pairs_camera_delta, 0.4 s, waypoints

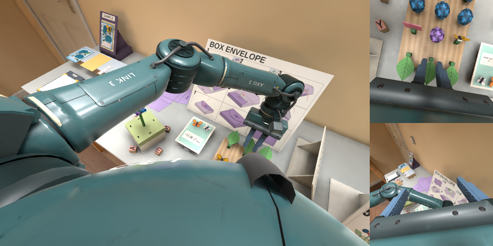R 248 -183 183, -41 -45 80, 89 -38 24, 110. L 222 76 527, -21 80 56, -84 -44 32, 21. Base. Head 22 54. Camera 562, 0 -58 -81

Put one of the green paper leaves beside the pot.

R: position x=+0 y=+0 z=+0 | L: position x=-10 y=+32 z=+25 rotation rx=+0.2 ry=+0.1 rz=+0.1
